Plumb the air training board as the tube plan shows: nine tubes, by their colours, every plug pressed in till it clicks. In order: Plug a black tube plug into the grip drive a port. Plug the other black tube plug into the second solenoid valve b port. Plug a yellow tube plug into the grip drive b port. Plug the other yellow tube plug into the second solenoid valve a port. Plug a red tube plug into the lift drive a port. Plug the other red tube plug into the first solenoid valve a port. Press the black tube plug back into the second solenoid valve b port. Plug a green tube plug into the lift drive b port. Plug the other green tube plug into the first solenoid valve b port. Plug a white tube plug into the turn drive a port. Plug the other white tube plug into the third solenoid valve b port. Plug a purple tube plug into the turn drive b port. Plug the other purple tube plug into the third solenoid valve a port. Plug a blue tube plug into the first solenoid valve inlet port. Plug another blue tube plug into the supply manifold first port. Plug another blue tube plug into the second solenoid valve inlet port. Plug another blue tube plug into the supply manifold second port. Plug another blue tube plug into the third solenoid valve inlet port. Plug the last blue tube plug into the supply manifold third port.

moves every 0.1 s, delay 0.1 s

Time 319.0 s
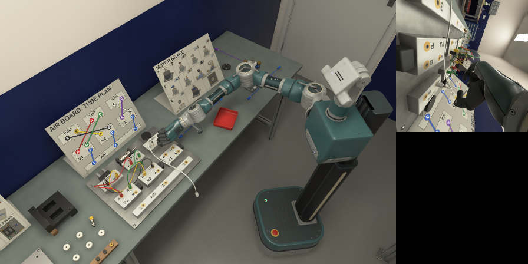C552 R455786468413546519477496403017t517524607i517569608m507544574r490541565l478540558e562746536

R549482461503516501500e492504488
R555497455503516502500
R557506455502515502500l501499501
R557512457502513501500
R558516458502511501500e483519458
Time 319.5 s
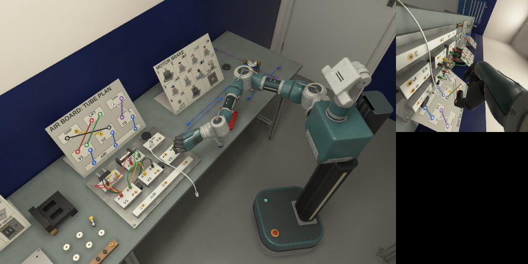C552 R479777451420542542453498412017t517524607i517569608m507543574r490541566l478539559e557749529

R558522460502508500500e486521457
R557526462501505500500e490523457
R557530464501503500500e494527458
R555533466e498529459
R550541469e503532461
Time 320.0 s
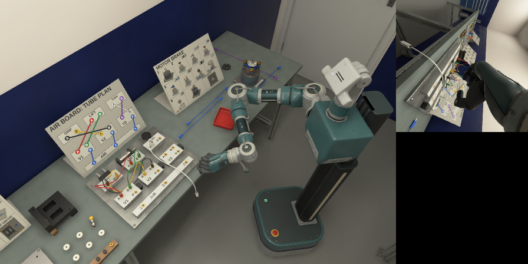C552 R508787432425541552442499418017t517524607i517569608m507543574r490541566l479539560e551760508

R543549473e508535465
R534558479e513536472
R525563485e516535479
R516564489e517531485
R510562492e517528488
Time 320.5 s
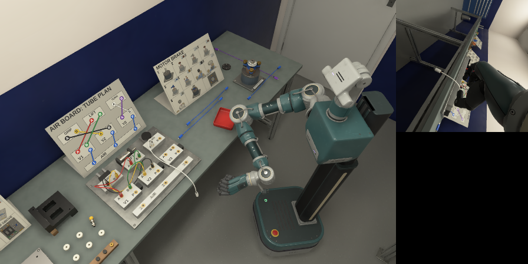C552 R528814419426541553442500419017t517524607i517569608m507543574r490541566l479539560e556778491

R507550494e514522491
R506536496e511516494
R503519498500499500500
hold
R501501500
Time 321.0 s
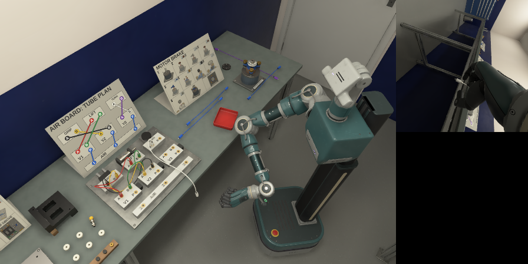C552 R532836417425541553442500419017t517524607i517569608m507543574r490541566l479539560e563788487

R501500499
hold
hold
R486500499498503497500
R470500499496506494500
R455501499495508492500e493490499
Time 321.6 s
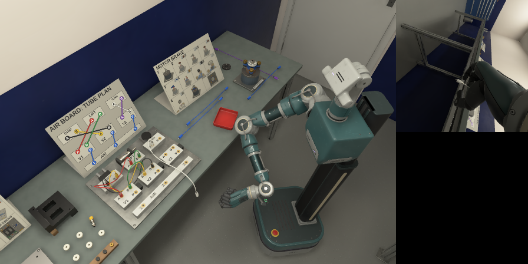C552 R530837416427542553441500419017t517524607i517569608m507543574r490541566l479539560e563788487

R449501498494509491500e492488495
R449501500493509491500e492489495
R455502503494507492500
R467503508496504495500
R478503511
